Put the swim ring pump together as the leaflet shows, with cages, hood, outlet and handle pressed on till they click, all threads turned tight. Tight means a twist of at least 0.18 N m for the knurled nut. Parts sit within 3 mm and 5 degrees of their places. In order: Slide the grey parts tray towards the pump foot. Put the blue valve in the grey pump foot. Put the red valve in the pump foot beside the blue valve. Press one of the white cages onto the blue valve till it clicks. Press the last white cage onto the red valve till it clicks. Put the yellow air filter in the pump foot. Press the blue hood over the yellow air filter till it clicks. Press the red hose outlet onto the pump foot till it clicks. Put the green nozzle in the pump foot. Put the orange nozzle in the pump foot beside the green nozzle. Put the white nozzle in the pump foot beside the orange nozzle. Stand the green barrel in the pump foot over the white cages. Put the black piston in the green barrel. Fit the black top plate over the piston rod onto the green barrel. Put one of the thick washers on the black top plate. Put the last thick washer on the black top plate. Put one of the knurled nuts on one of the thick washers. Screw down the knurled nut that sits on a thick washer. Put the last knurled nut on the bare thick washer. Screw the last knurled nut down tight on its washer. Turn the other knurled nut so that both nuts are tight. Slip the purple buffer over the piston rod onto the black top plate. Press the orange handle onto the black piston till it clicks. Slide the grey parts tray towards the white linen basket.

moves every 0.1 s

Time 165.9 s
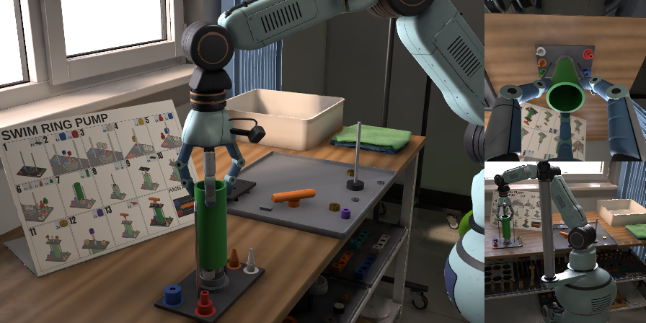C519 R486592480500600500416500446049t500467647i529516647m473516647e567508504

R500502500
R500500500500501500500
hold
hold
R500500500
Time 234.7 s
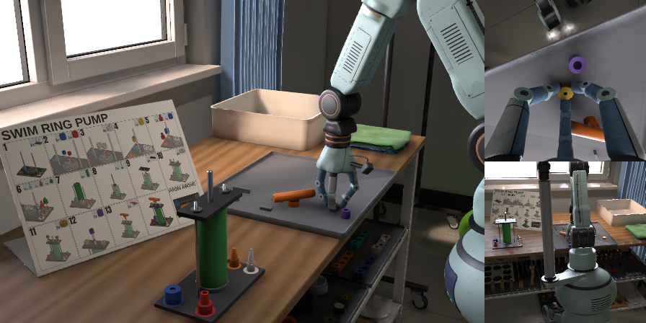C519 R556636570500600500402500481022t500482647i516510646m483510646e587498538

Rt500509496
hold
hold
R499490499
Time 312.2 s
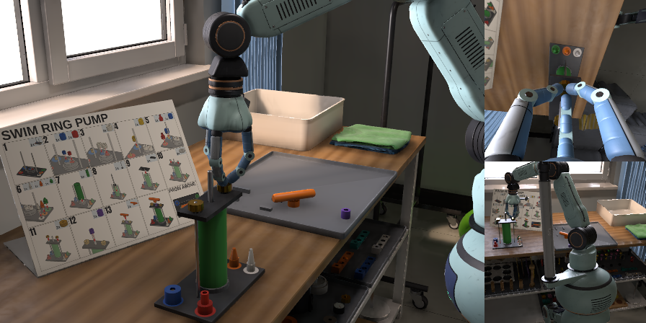C519 R492589491497600496563499423008t500487647i510504645m490508646e575501510

R499505500499555497500i501504502
R499505500499555497500i501505503m498497501
R499505500499555498500i501505502
R499505500499556498500i501506502m497497501
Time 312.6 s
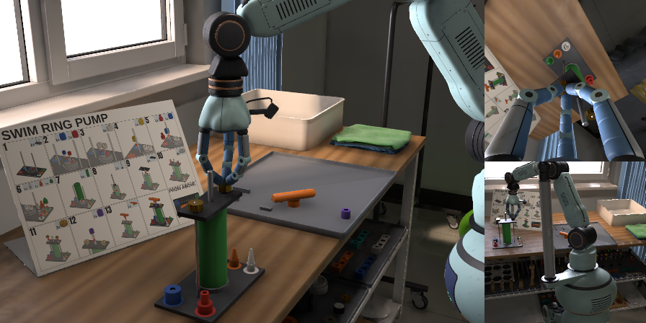C519 R492589491497600496476496403008t500488647i510504646m490507646e575501510

R499505500499556498500
R499505500499555497500m496497501
R500505500499556497500i501506502
R500505500499555498500
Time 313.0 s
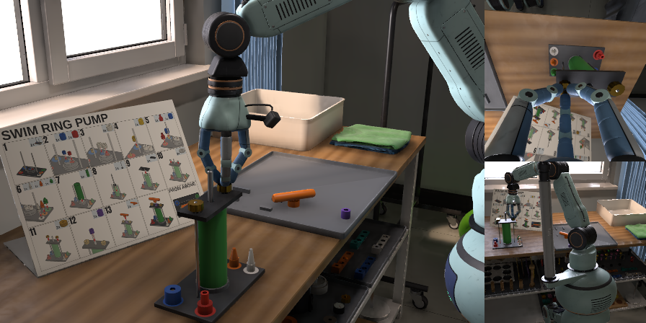C519 R492589491498600496412496452008t500487647i510506647m490505646e575501510

R500505500500556498500i502505502
R500505501499555497500m496499502
R500505501499556497500m495499502
R500505501499556497500
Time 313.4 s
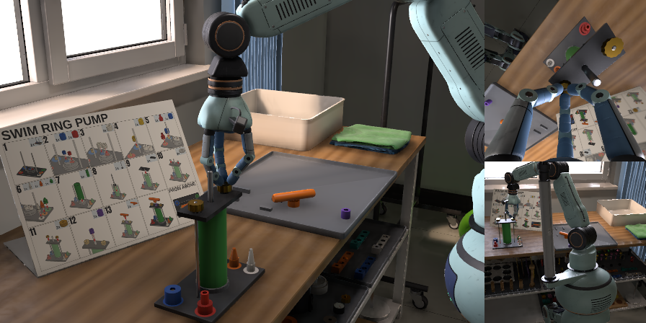C519 R492589491498600496405499532008t500487647i510507647m491505646e575501510

R500505500499556498500i503504502m495500502
R500505500499556498500m494500502
R500505500499555497500m494501502
R500505500499555497500
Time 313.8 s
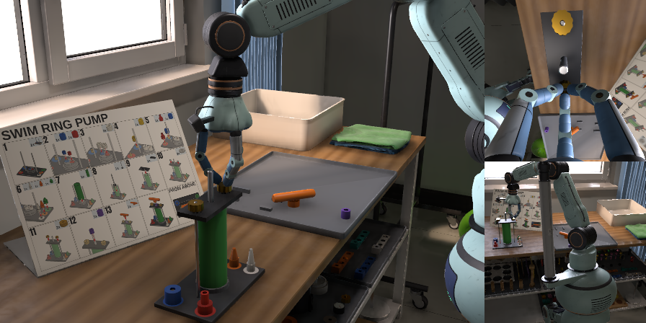C519 R492589491497600496459502591008t500487647i510506646m490505646e575501510

R501505500499556497500m494501502
R501505500499556497500i504505502m494502503
R501505500499556497500i504504502
R501505500499556498500
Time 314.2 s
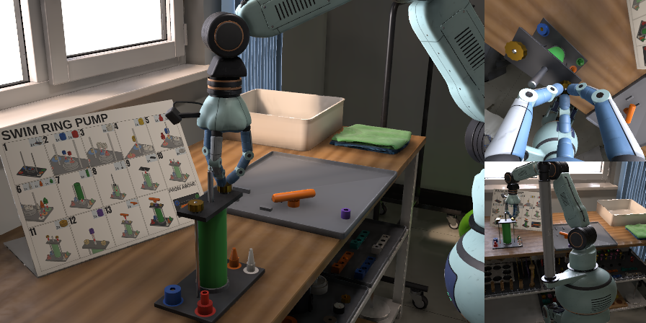C519 R491589491498600496540504592008t500487647i510507646m489505646e575502510

R501505500499556498500
R501504500499551497500i504504503m494502503
R501500500499532498500m494503503
R501497499500508499500i505504503
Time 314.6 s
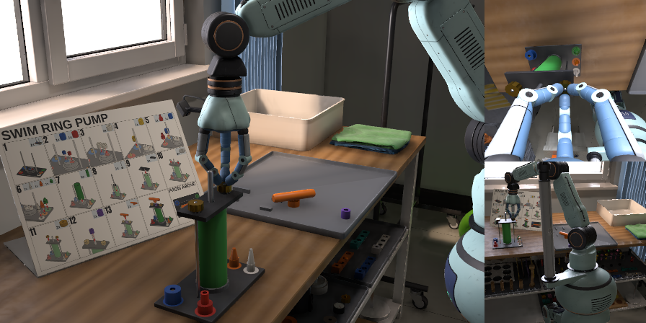C519 R492589491498600496589504546010t500487647i511507647m488506647e575501510

R501497499501480501500
R500498500501457502500i500499499m502500499
R500499500501447502500i497497498m505499498
R499500500501445502500
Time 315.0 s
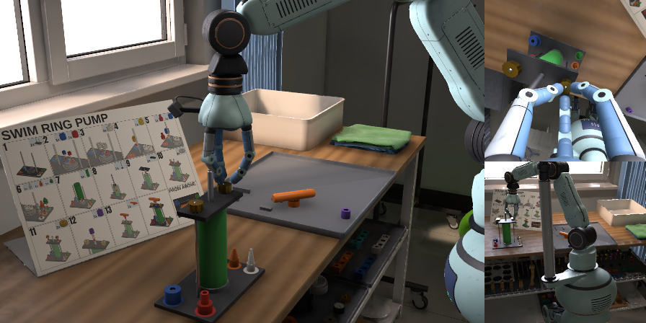C519 R492588491498600497555504584014t500487647i513509648m486507648e575501510

R500500500500445502500
R500500501500446501500i499499499
R500500501501446502500
R500500500501445502500
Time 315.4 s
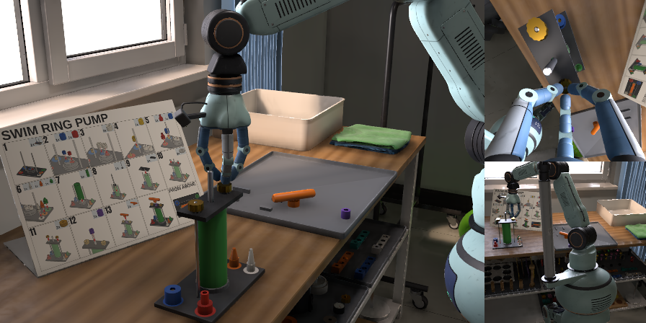C519 R492588491498600496475503597010t500487647i511507646m489507647e575501510

R500500499501445502500
R500500500501445502500
R500500500501445502500
R500500500501446502500
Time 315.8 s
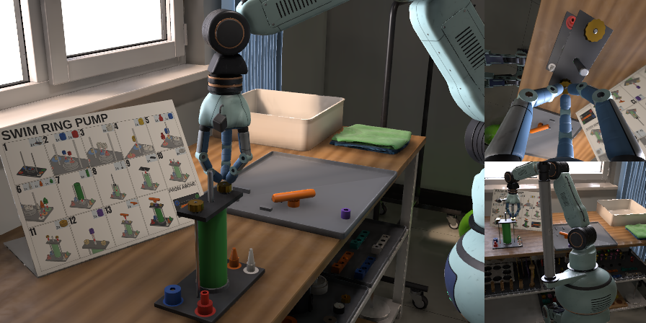C519 R492588491498600497412499547010t500487647i511507646m489507647e575501510

R500500500501446502500
R500500500501445502500
R500500500501445502500
R500500500501445502500
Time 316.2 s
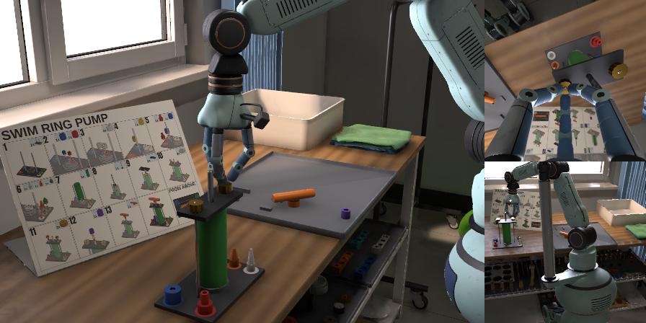C519 R492588491497600497406496467010t500487647i511507646m489507647e575501510

R500500500501446501500
R500501500501446501500
R500501500501445502500
R500500500501445502500
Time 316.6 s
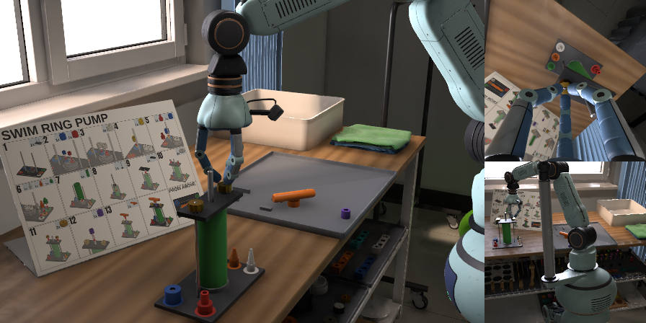C519 R492588491498600497460496408010t500487647i511507646m489507647e575501510

R500499500501445502500
R500500500501446502500
R500500500501445502500
R500500500501445502500
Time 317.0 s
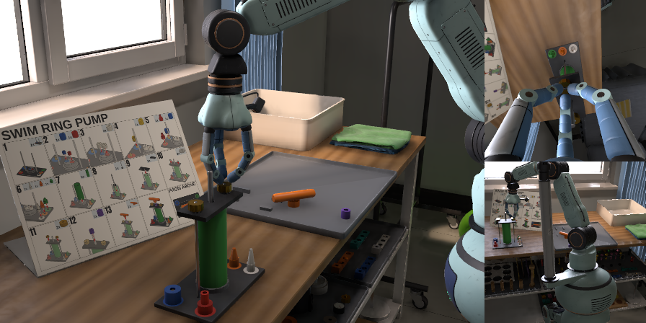C519 R492588491498600497541498409010t500487647i511507646m489507647e575501510

R500500500501445502500
R500500500500445502500
R500500500500445502500
R500500500501449502500
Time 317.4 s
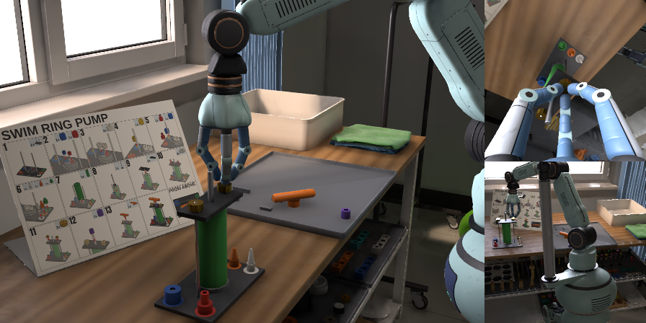C519 R492588491498600496595501469010t500487647i511507646m489507647e575501511

R500500500501469501500
R500500500500489501500
hold
R500500500500500500500
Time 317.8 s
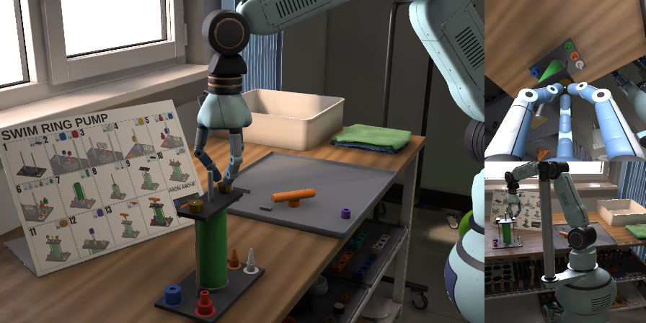C519 R492588491498600496600502497010t500487647i511507646m489507647e575501510

hold
R500501500
R500505500
R500510500500504500500
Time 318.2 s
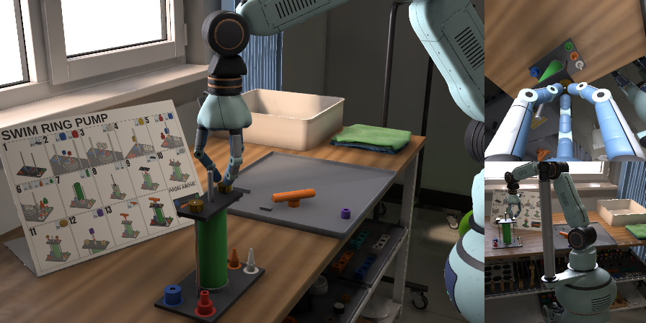C519 R492589491498600496600502497010t500487647i511507646m489507647e575501510

R500508500500522499500
R500507500499542498500i500500501
R499507500499552498500
R499506500500553498500i500502502m499499501
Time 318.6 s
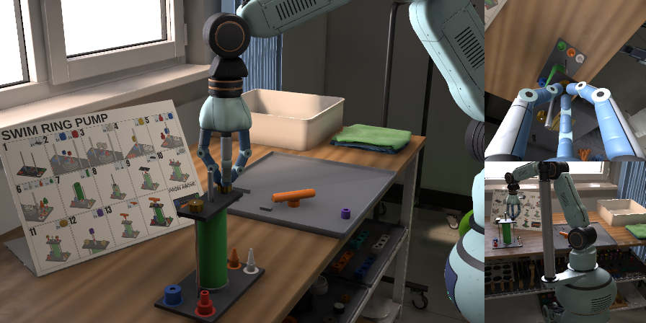C519 R492589491498600496585500447009t500487647i511504645m490508646e575501510

R499506499500553498500
R499507500499554498500i500503502m498498501
R499507500499554498500i500504502m498497501
R499507500499553497500m497497501
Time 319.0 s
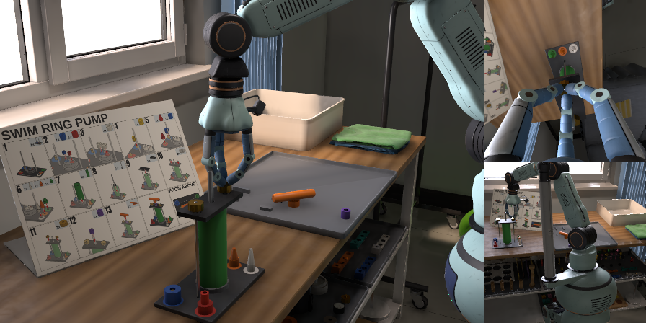C519 R492589491497600496522497402008t500487647i510503646m491508646e575501510

R499507500499553497500i501506503m497496501
R500506500499554498500
R500506500499554498500i502507503m495496502
R500506500499554497500i503508503m494495502
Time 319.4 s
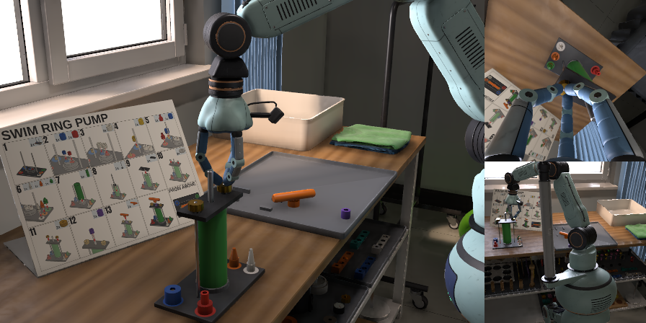C519 R492589491497600496446495416006t500487647i509503646m493509646e575501510

R500506500499553497500i504508503
R500506500499554497500i504508503m493495502
R500507500499554498500i505508503m492495502
R501507500499554497500m491495502
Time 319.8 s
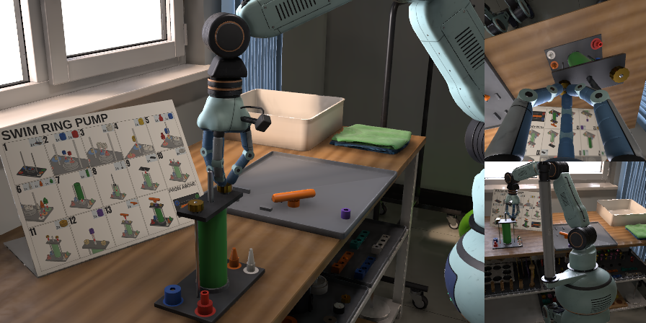C519 R491589491497600496402496480007t500487647i509506646m493508646e575501510

R501507500499554497500i505507503
R500507500499553497500i505507503m491496503
R500507501499553497500i505507503m491496503
R501507501499554497500i505507503
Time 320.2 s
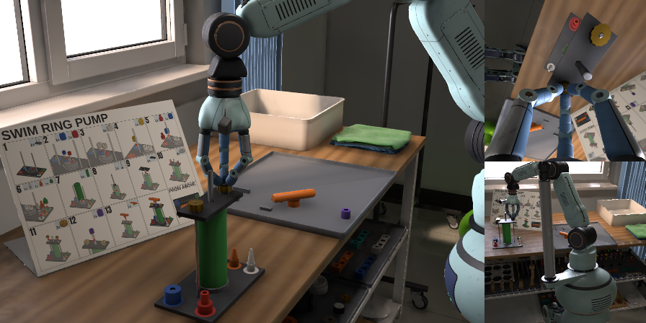C519 R491589491497600496417500556008t500487647i511506647m490505646e575502510

R501507501500554497500m491497503
R501507500499553497500i500501500m491498503
R501506499499554498500i497495498m489499504
R501503499499551498500m488500504
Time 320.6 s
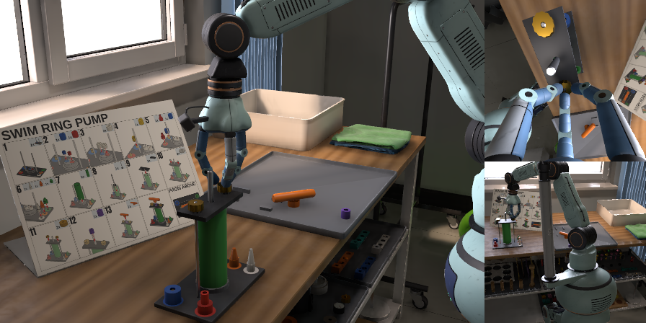C519 R492589492498600496472503596011t500487647i514512649m492503645e575502510

R500491499500532499500i497496498
R500479499500512499500t500501499i497497498m488502504
R501481500t500501500i499498499m499503501
Ri500499500m506503499
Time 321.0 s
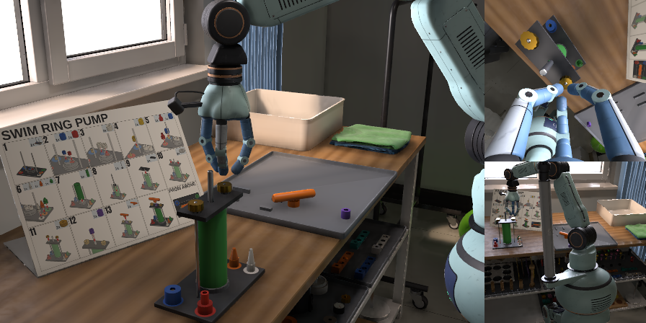C519 R492583491498600497511504599014t500488646i511506646m481504649e576501510

Rm508502498
hold
R499500500500503500500t500494500i505503500m499503499
R500500500500522499500t500487500i510506500m491506499
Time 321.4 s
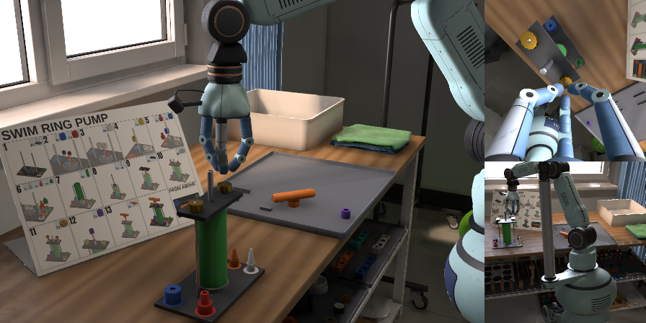C519 R492583491498600497513504599011t500487647i512506647m488507647e576501510

R500500500499543498500
R500500500499553498500
R500500500499554498500t500498500
R500500500499554498500
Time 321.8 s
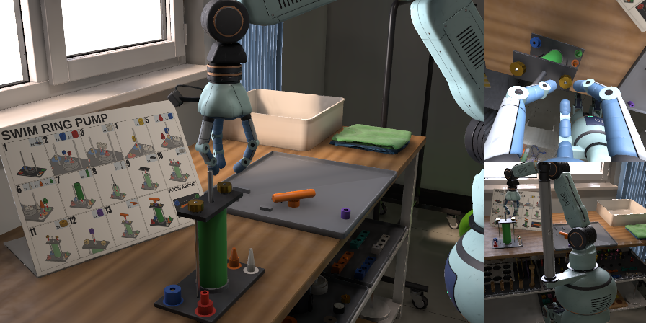C519 R492583491498600496568504574032t500476647i520512647m479512646e576501511

R499500502499544498500
R499500502499523499500
hold
hold
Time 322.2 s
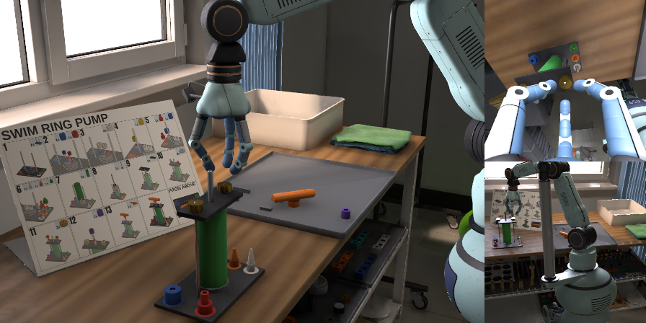C519 R491583492498600495595503531033t500476647i521512647m479512646e576501511

R500496499503494500500
R500493498505485499500
R500495498503470499500
R499499499501456500500
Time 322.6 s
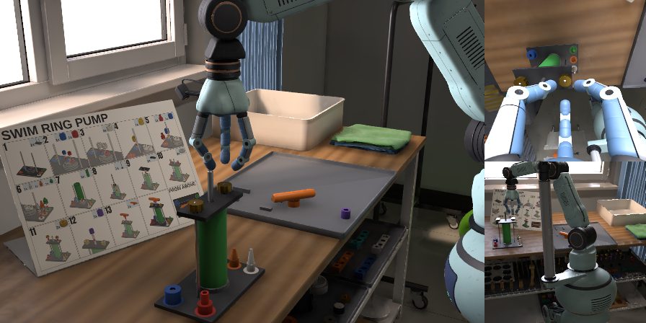C519 R492581491500600500585501553033t500476647i521512647m479512646e575501510

R500500500500449500500
R500500500500447500500
R500500500500448501500
R500500500500448501500
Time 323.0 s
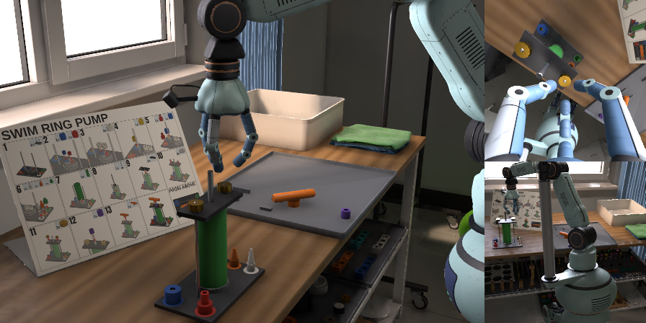C519 R491581491499600500523500597033t500476647i521512647m479512646e575501510

R500500500500448500500
R500500500500448500500
R500500500500448500500
R500500501500448500500
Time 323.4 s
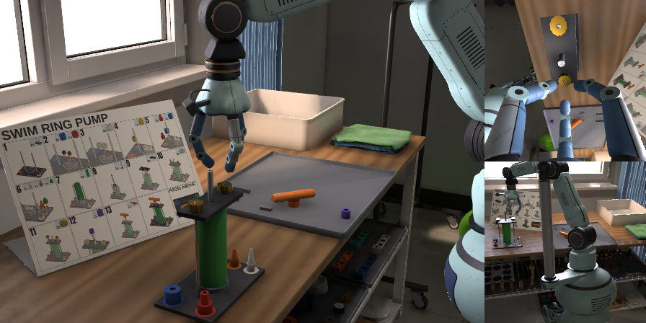C519 R491581491499600500456500590033t500476647i521512647m479512646e575501510

R500500500500448500500
R500501500500452500500
R500504500500470500500
R500508500500489500500
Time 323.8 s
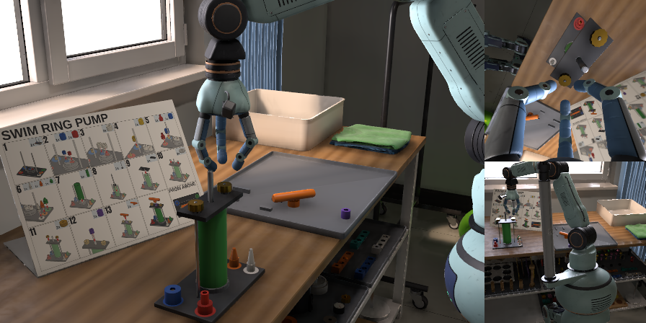C519 R491582491499600500407499536033t500476647i521512647m479512646e575501510

R500510500
R500510500
R500511500
R500512500
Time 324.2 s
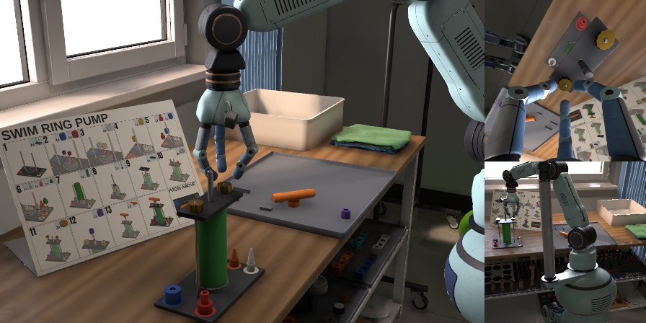C519 R492586491499600500406499535033t500476647i521512647m479512646e574502510

R500512500
R500512500
R500509500
R500506500
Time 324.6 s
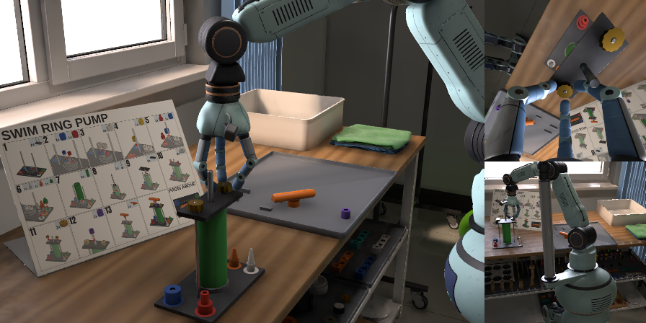C519 R491591491499600500406499535033t500476647i521512647m479512646e573503509

hold
hold
hold
R500501499
hold
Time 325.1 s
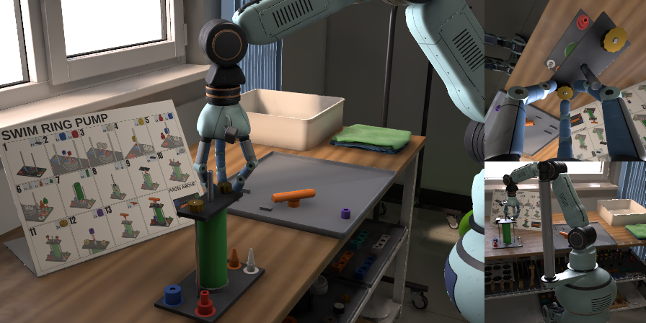C519 R491592491499600500406499535033t500476647i521512647m479512646e573503509

R501501499
hold
hold
hold
Rt500506500i495497500m504498500
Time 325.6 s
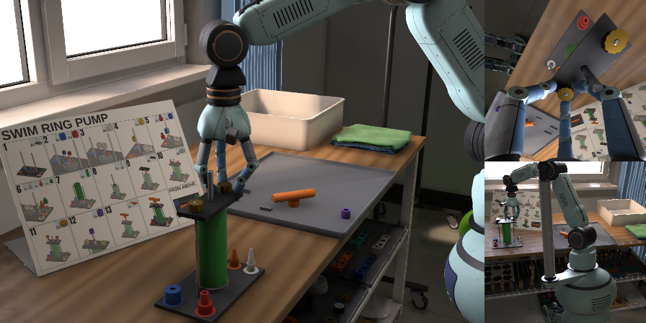C519 R492592491499600500406499535033t500476647i521512647m479512646e573503509

hold
Rt500506500
Rt500506500i495497500m504498501
Rt500501499i499500499m504498500
Rt500504498i495497497m503498498
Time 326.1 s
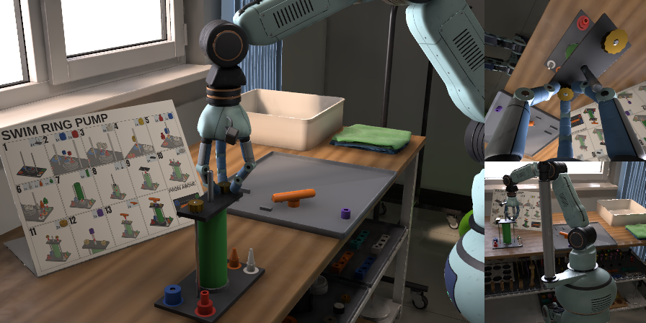C519 R492592491499600500406499535023t500482648i517510648m482511647e573503509

Rt500510495i487492493m511493494
Rt500514494i483490491m515491491
hold
hold
R500500500500511500500
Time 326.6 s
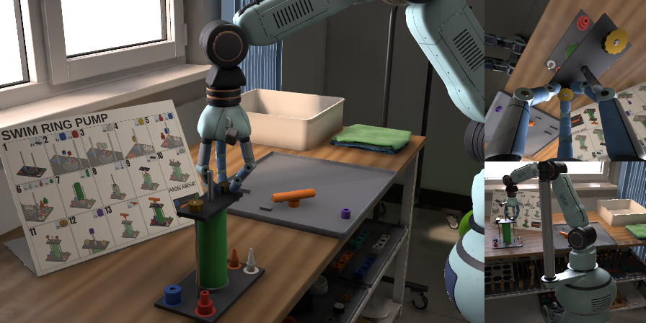C519 R492593491499600500406499535020t500483646i516509646m484510646e573503509

R500500500500522500500
R500499500500525500500
R500499500500524500500t500513494i482492491m513488492
R499500500500521500500t500515493i479492489m514486491
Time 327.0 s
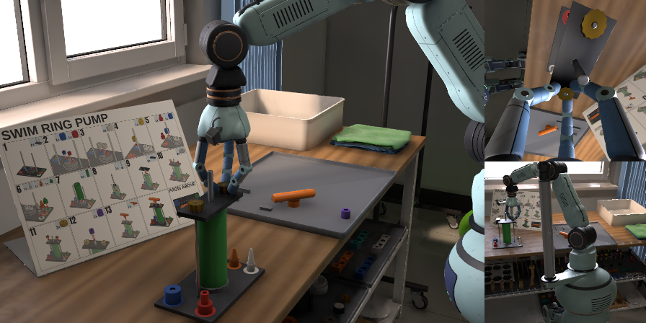C519 R492593491499600500426500567020t500483647i518507646m486512646e573503509

R499500500500519500500t500516491i476492487m514484489
R500499499500518500500t500517491i475492487m515483489
R499499499500517500500m514482489
R499499500500513500500
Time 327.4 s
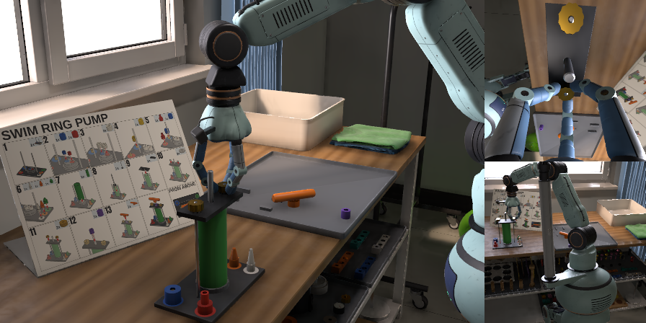C519 R492593491500600500445500584020t500483646i518507646m487513645e573503509

R499499500500509500500
R499499500500507500500i474494486m513480488
R499499499500507500500
R499499499500507500500
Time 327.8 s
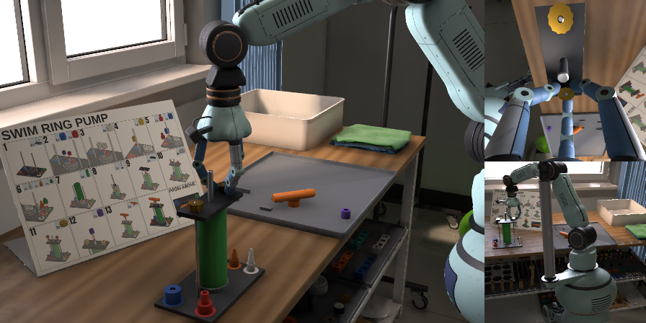C519 R492593491500600500454500589020t500483646i518506646m486513645e573503509

R499499500500506500500t501517491i473495486m513479488
R500500500500498500500
Rt501517491i473496486m512478488
hold
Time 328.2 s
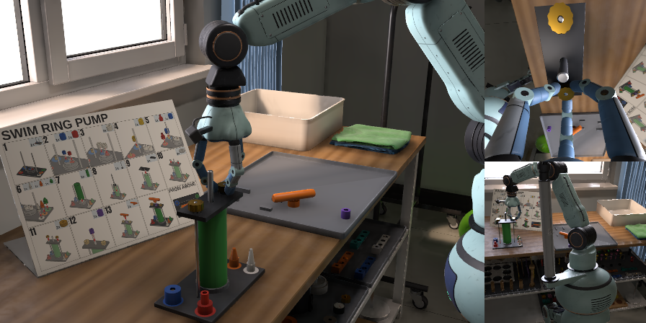C519 R492593491500600500453500588020t500483646i517507646m486512646e573503509

R500500500500501500500
Rt501517491i472497486m512478488
R500500500500499500500t501511495i482495492m510487493
R500500499500494500500t500503499i495499499m503498499
R499500500500489500500t500498500i501500500m501507501
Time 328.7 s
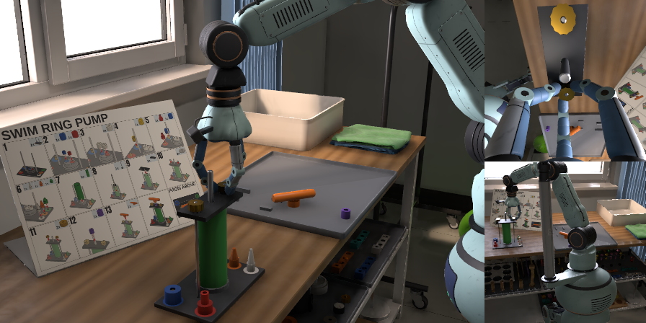C519 R492593491500600500449500586020t500484646i518508647m483506645e573503509

R499500500500486500500t500496500i503501499m499507500
R499500500500487500500t500495500i504502499m497505500
R500500500500492500500t500496500m499505500
Rm499503500
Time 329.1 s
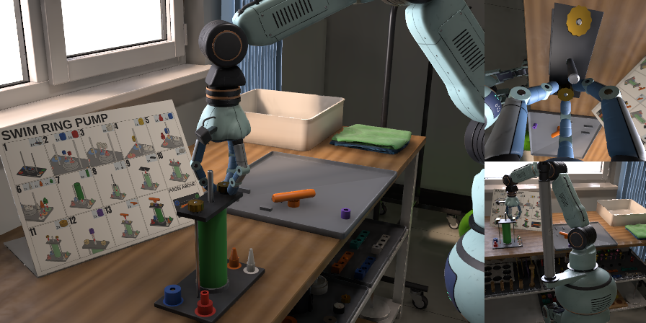C519 R492592491500600500435500576029t500478646i522509646m481512646e573503509

R500500500t500498500i500501500m500501500
Rt500498500i499502500m499499500
R500498500
R500491500500499500500
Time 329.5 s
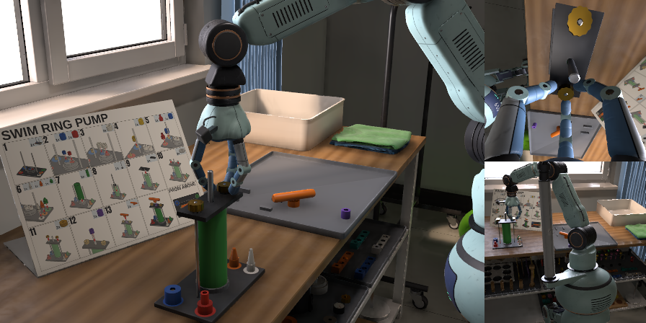C519 R492592491500600500435500576032t500476646i521512646m480513646e573503509

R500484500500496500500m499499500
R500480499500489500500
R499480498500483500500
R498482496500482500500
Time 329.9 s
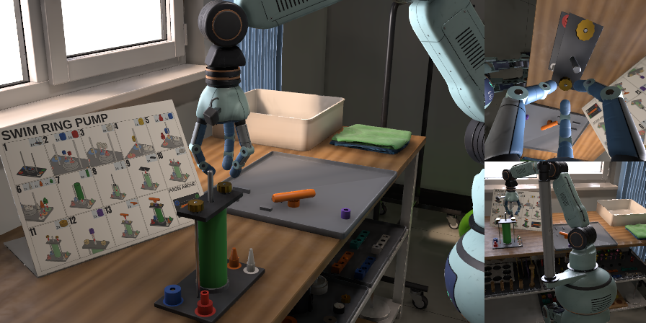C519 R492583490499600500422500563032t500476646i521512646m479512646e575502509

R498482495500482500500
R497482493500481500500
R496483492500481500500
R495485491500482500500
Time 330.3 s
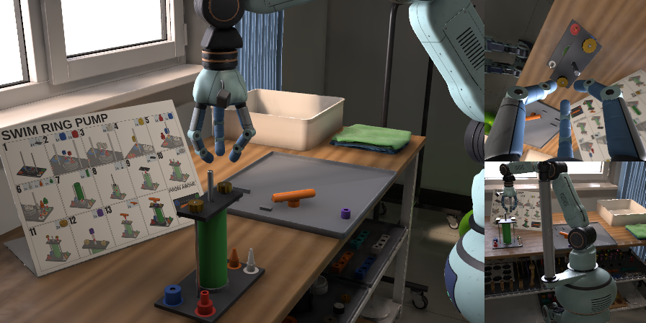C519 R490575487499600500408500538032t500476646i521512646m479512646e575502508

R495486489500482500500
R494489486500482500500
R493492484500482500500
R492497484500481500500
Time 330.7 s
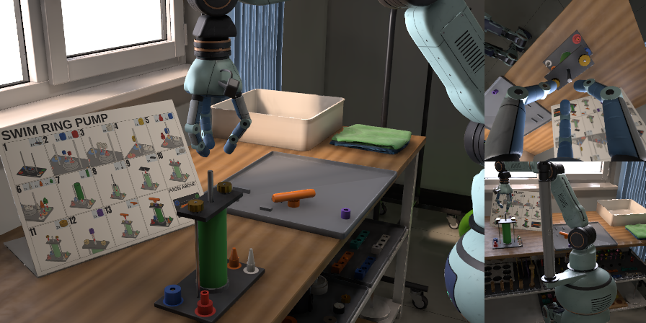C519 R487571481499600500401499512032t500476646i521512646m479512646e572504506

R491501484500481500500
R490506485500482500500
R491510486500482500500
R492513488500481500500
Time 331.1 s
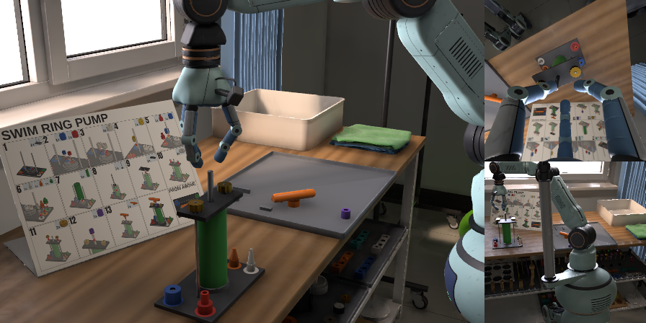C519 R483574475500600500401500483032t500476646i521512646m479512646e567508502

R493515490500482501500
R494516491499482501500
R495517492499482500500
R496518494500482500500
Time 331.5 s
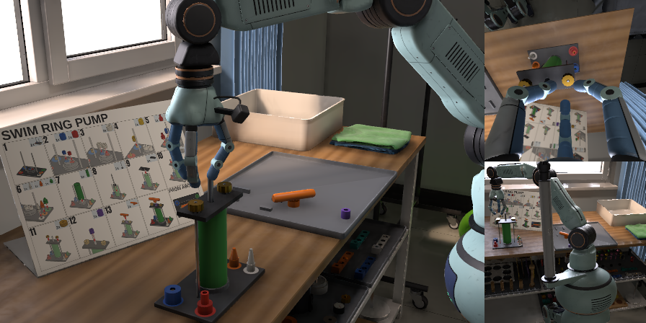C519 R481582471500600499410500457032t500476646i521512646m479512646e564512499

R497518496500482500500
R499519498500483500500
R499519499500486500500
R500516499
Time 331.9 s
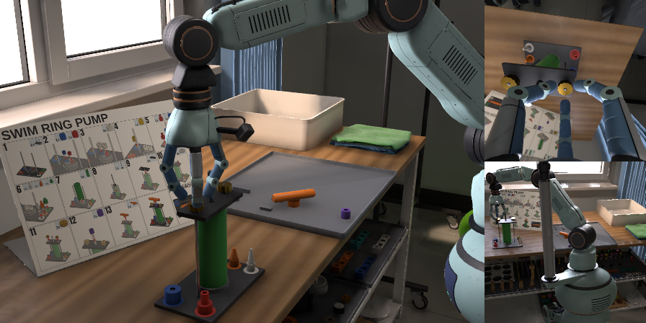C519 R480590470500600500422500437032t500476646i521512646m479512646e562514499

R500511500500498501500
R500506500
R500501500
hold
hold
